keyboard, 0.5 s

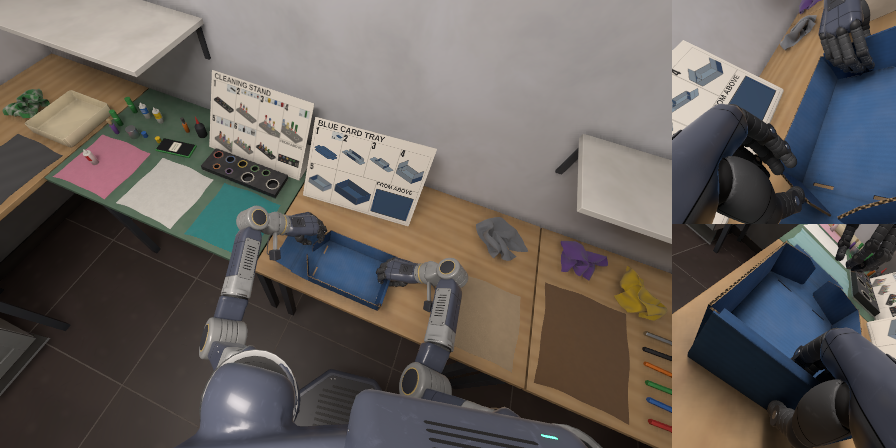R 218 979 351, -15 99 6, -93 -16 34, 11, tips 16 38 122, 20 64 124, 4 64 124, -13 64 121, -28 62 109. L -26 892 457, 24 97 8, -93 25 -26, 19, tips 15 -29 124, 21 -62 125, 4 -63 125, -12 -63 122, -27 -64 109. Base. Camera 1004, 4 86 50, 100 -5 0

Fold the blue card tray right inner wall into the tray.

R> x11 little 1 1 0 L> a39 f11 s15 k1 e16 j5 x13 thumb 0 -6 0 index 0 4 0 middle 0 4 0 ring 0 4 0 little 0 4 0
